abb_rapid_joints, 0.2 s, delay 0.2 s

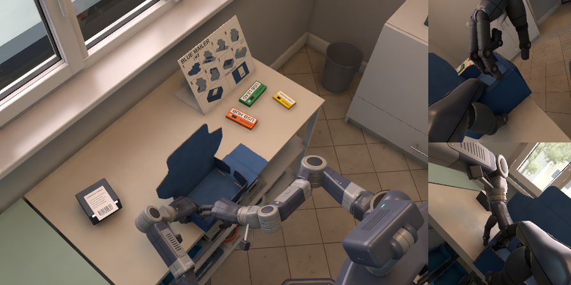R joints 5 71 -76 100 18 -82 66, 507 111 76, 36 14 -92, 87 31 39, 59, tips 15 10 124, 23 84 126, 6 84 125, -10 40 66, -21 39 60. L joints 25 72 -53 43 98 -95 -81, 588 139 16, -2 -18 -98, 10 98 -18, 6, tips 16 -38 124, 21 -60 125, 4 -59 125, -12 -57 121, -27 -65 109. Torso joints 356. Base. Camera 85 558 1458, 38 -41 -83, -72 -69 1
T_ROB_R: MoveAbsJ [5.0,71.1,-76.3,100.3,17.7,-82.2,66.4], vmax, fine, tool0;
T_ROB_R: g_MoveTo 59.2;
T_ROB_R: Set_thumb [15.4,9.6,124.4];
T_ROB_R: Set_index [23.2,83.9,125.7];
T_ROB_R: Set_middle [6.4,83.6,125.3];
T_ROB_R: Set_ring [-10.2,40.1,66.0];
T_ROB_R: Set_little [-21.2,39.3,59.5];
T_ROB_L: MoveAbsJ [25.1,72.5,-52.7,43.2,98.1,-94.7,-80.7], vmax, fine, tool0;
T_ROB_L: g_MoveTo 6.4;
T_ROB_L: Set_thumb [16.4,-38.2,123.8];
T_ROB_L: Set_index [21.0,-60.2,124.6];
T_ROB_L: Set_middle [4.3,-59.0,124.9];
T_ROB_L: Set_ring [-12.4,-56.6,121.2];
T_ROB_L: Set_little [-27.2,-64.7,108.9];
Set_torso [356.0];
Set_base [0.0,0.0,0.0];

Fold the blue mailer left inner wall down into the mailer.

T_ROB_R: MoveAbsJ [5.2,69.8,-77.3,99.2,17.3,-81.3,66.5], vmax, fine, tool0;
T_ROB_R: g_MoveTo 56.6;
T_ROB_R: Set_index [22.5,78.8,125.9];
T_ROB_R: Set_middle [6.4,84.1,125.4];
T_ROB_R: Set_ring [-10.3,40.2,66.0];
T_ROB_R: Set_little [-21.7,39.0,60.1];
T_ROB_L: MoveAbsJ [24.5,72.5,-52.7,41.9,98.1,-94.7,-81.6], vmax, fine, tool0;
T_ROB_L: g_MoveTo 5.7;
T_ROB_L: Set_thumb [13.7,-37.8,123.6];
T_ROB_L: Set_index [21.0,-56.8,123.6];
T_ROB_L: Set_middle [4.3,-58.8,124.9];
T_ROB_L: Set_ring [-12.8,-55.8,121.1];
T_ROB_L: Set_little [-27.2,-64.9,108.9];
